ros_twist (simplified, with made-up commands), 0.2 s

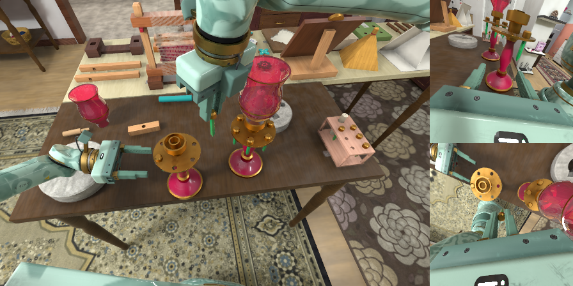R 405 49 335, 8 12 -99, 77 -64 -1, 16. L 410 235 110, 16 -98 -11, -99 -17 0, 66. Base. Camera 136 9 600, 59 7 -80, 12 -99 0

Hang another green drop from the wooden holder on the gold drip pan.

right_twist: {linear: {x: 0.034, y: 0.231, z: -0.047}, angular: {x: 0.05, y: -0.05, z: 0.52}}
right_gripper: {position: 0.000}
left_twist: {linear: {x: 0.000, y: 0.000, z: 0.000}, angular: {x: 0.00, y: 0.00, z: 0.00}}
left_gripper: {position: 0.066}
cmd_vel: {linear: {x: 0.000, y: 0.000}, angular: {z: 0.00}}
